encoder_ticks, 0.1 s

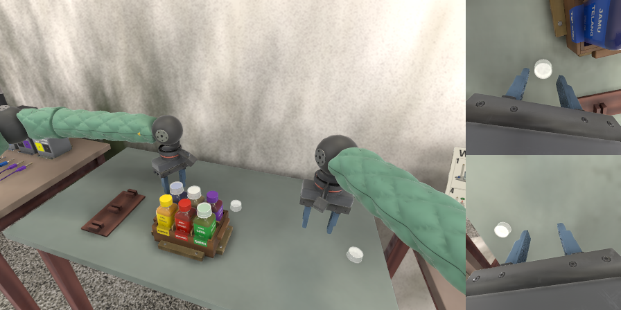R joints -31 104 34 114 102 -87 31, 627 -537 91, 0 1 -100, 0 100 1, 50. L joints 95 22 -89 104 -85 91 -36, 697 -86 53, 0 0 -100, -88 47 0, 50. Torso joints 460. Camera 135 -451 556, 83 24 -50, 29 -96 2
1694,3229,2440,3346,3206,1056,2405,50,3128,2294,1030,3229,1077,3082,1638,50,460

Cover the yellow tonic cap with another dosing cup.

1699,3193,2427,3305,3174,1040,2346,50,3129,2294,1031,3229,1079,3083,1637,50,458
